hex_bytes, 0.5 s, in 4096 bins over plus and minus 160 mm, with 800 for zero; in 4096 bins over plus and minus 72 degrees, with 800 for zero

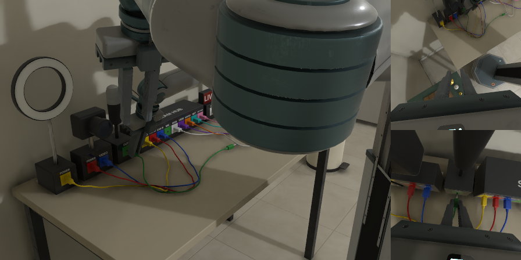R -209 616 1194, -31 92 25, 64 0 77, 13. L -106 263 655, -15 94 31, 89 0 45, 28. Base. Camera 1425, 0 41 91, 100 0 0

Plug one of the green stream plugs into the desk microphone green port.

8807FE8337FC8067FEFFF800800800800800800C737FC802800
